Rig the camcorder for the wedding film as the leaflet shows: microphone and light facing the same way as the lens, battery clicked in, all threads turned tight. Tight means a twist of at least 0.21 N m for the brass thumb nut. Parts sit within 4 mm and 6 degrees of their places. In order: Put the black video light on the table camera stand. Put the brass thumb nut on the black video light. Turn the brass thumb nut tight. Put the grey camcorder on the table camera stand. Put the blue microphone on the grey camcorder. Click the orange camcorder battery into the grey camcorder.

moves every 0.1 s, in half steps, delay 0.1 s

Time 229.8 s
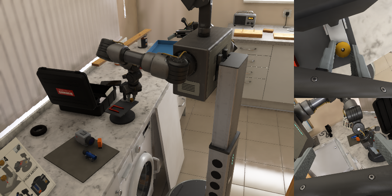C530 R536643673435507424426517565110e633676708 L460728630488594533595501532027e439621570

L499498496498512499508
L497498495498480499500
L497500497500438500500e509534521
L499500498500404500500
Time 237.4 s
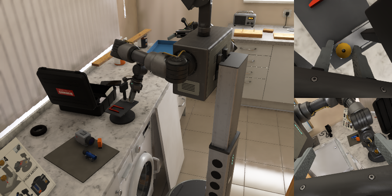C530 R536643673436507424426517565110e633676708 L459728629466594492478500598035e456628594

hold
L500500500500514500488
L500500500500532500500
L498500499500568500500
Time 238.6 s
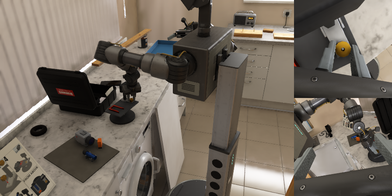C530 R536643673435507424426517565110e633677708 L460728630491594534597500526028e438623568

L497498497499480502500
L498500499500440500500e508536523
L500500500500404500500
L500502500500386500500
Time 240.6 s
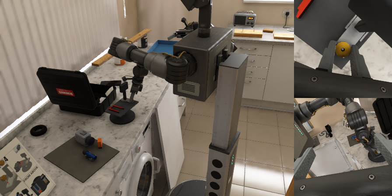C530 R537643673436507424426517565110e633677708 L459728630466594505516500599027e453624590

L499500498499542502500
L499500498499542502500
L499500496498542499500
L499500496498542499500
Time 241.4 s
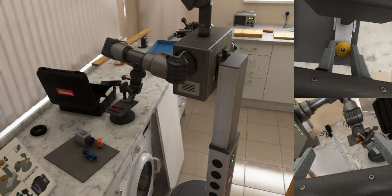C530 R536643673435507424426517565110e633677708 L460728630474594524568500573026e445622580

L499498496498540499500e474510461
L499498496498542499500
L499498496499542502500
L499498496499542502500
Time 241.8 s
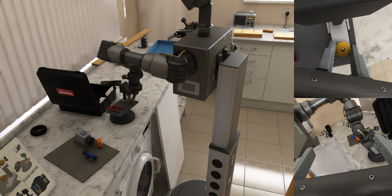C530 R536644673435507424426517565110e633677708 L460728630482594530586500551026e441623573

L499498496499542502500
L497498495499530502500
L497498495500514500500
hold
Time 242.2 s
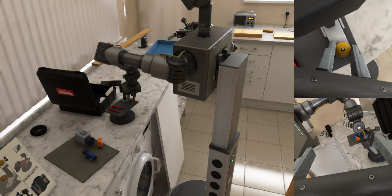C530 R536644673435507424426517565110e633677708 L460728630488594533594500533026e438624569

hold
hold
L499500498500500500500
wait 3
L499500498500500500510
L499500498500500500509
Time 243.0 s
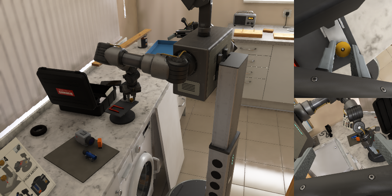C530 R536644673436507424426517565110e633677708 L460728630489594533595500533026e438624569

hold
hold
hold
hold
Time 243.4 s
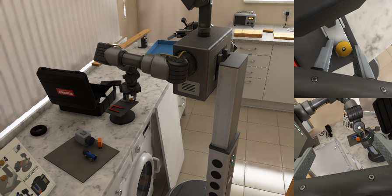C530 R536643673436507424426517565110e633677708 L460728630489594533595500533035e438624568

hold
hold
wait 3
L500500500499496502500
L499498498498486501500
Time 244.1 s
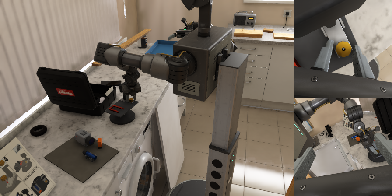C530 R536643673436507424426517565110e633677708 L460728630488594533594500533035e438624569

L499498498498472499500
L499498498500456500500
L501500498500442500500
L500500500500428500500
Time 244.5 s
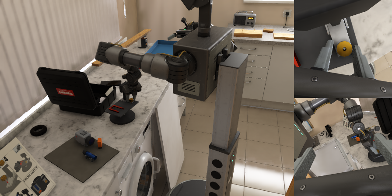C530 R536643673436507424426517565110e633677708 L459728630481594529584500554035e441624574

L498500499500424500500e539502561
L500500500499424502500
L500500500499430502500
L501500498500438500500
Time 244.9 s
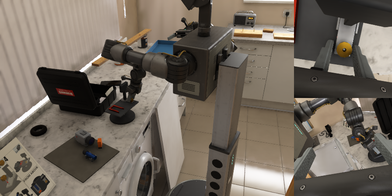C530 R536643673436507424426517565110e633676708 L459728630469594515545500589035e449625585

L499500498500454500500
hold
hold
L501500498500500500500
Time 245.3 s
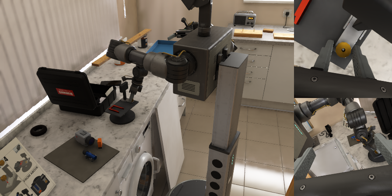C530 R536644673436507424426517565110e633676708 L459728629466594507520500598035e451627588

hold
hold
L500500500500500500485
hold
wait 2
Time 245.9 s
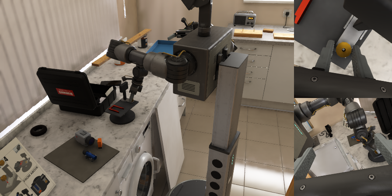C530 R536644673435507424426517565110e633676708 L459728630466594507520500598027e451627588

hold
hold
L499500498498510499490
L499500498498524499500
L499500498500536500500
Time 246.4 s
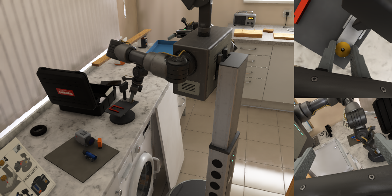C530 R536644673435507424426517565110e633676708 L459728630466594508524500597027e450627587

L499500498499542502500
L499500496498538501500
L499500496498528499500
L499500496498520499500
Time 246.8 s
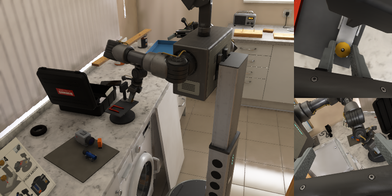C530 R536644673435507424426517565110e633676708 L459728630469594516547500588027e447626583

L499500496500516500500
L499500496500514500500
L499500496499514502500
L497500497498520501500
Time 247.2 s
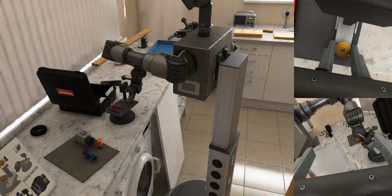C530 R536644673435507424426517565110e633676708 L460728630471594520556500583027e446625581

L497500497498530499500e488488482
L497500497498538499500
L499500496499542502500
L499498496499544502500
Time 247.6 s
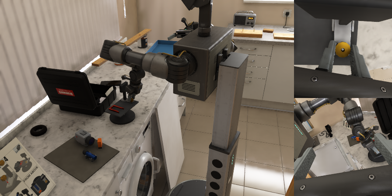C530 R537644673435507424426517565110e633677708 L460728630476594525572500569027e443624577

L499498496498544499500
L497498497498538499500
L497498497499528502500
L497498497499518502500
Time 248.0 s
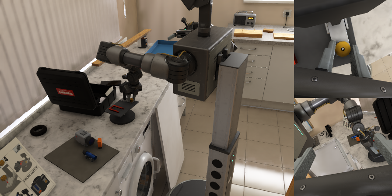C530 R536643673435507424426517565110e633677708 L460728630484594531588500547027e440624571

L497498497499514502500
L497498497499514502500
L497498497499516502500
L497500497500512500500
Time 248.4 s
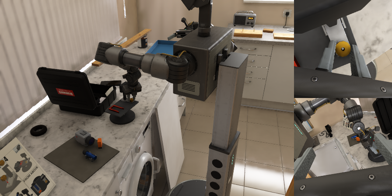C530 R536644673435507424426517565110e633677708 L460728630486594532593501538027e439624569

hold
hold
hold
hold
hold
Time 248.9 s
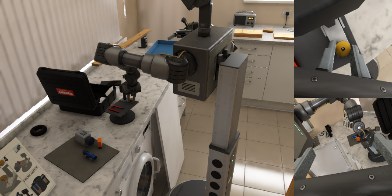C530 R537644673435507424426517565110e633677708 L460728630488594533594500534026e438624569

L497500497499500502510
L497500497499500502509
hold
L498498499
hold
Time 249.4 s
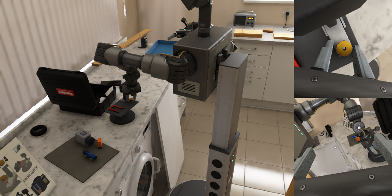C530 R536643673436507424426517565110e633677708 L459728630487594533594501534035e438624569

hold
hold
hold
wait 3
L500500500500494500500
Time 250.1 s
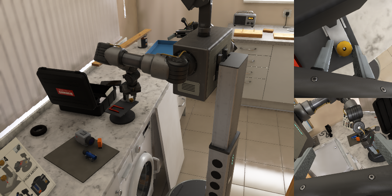C530 R536643673436507424426517565110e633677708 L459728630487594533594501534035e438624569

L500500500500484500500
L500500500501470498500
L500500500500456500500
L500500500500442500500e527496545
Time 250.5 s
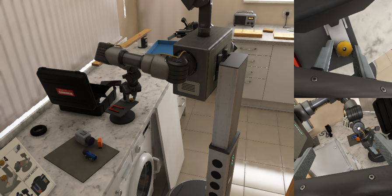C530 R536643673436507424426517565110e633677708 L459728630483594530588500548035e440624572

L500500500500428500500
L498500499500424500500
L501500498500424500500
L501500498500430500500
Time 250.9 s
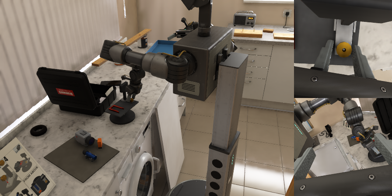C530 R536644673436507424426517565110e633676708 L459728630471594519555500584035e447625583

L501500498498436501500
L498500499498456501500
L500500500500478500500
hold
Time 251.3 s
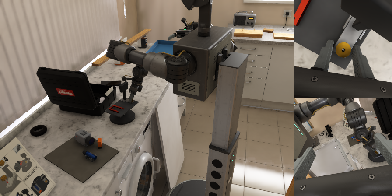C530 R536644673436507424426517565110e633676708 L459728630466594506519501598035e451628588

hold
hold
hold
L500500500500500500485
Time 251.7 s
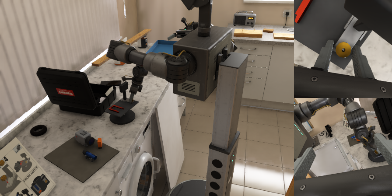C530 R536643673436507424426517565110e633676708 L459728629466594506518500598035e451628588

hold
hold
hold
L499498498500504500500
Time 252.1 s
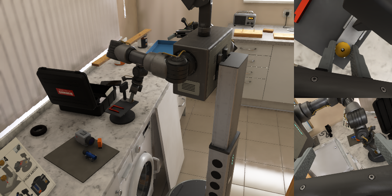C530 R536644673435507424426517565110e633676708 L459728630466594506518500598027e451628588

L499500498500516500500
L499500498500532500500
L501498498500540500490e486488484
L501498496498540501500
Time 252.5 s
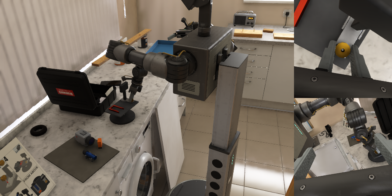C530 R536644673435507424426517565110e633677708 L459728630467594511531500595027e449626586

L501498496498532501500
L501498496498522499500
L501498496500518500500
L499498496500516500500
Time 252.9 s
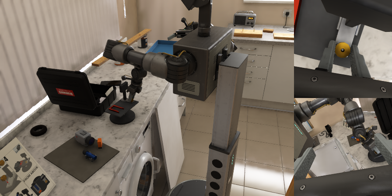C530 R536644673435507424426517565110e633677708 L459728630470594517549500587027e447625583

L499498496500516500500
L499500496498514501500
L499500496498514501500
L499500496500516500500
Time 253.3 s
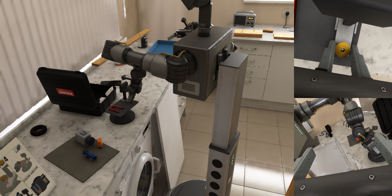C530 R536644673435507424426517565110e633677708 L459728630471594520557501582027e446625581

L499500496500516500500
L499500496500514500500
L499500496498514499500
L497500497498516499500
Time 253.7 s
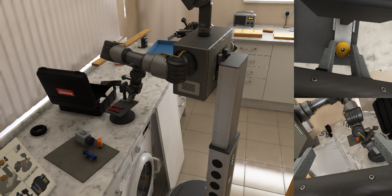C530 R536644673435507424426517565110e633677708 L460728630474594523566500576026e444625579

L497500497499526502500
L499500496499536502500e486490475
L499500496499542502500
L498500499500494500500
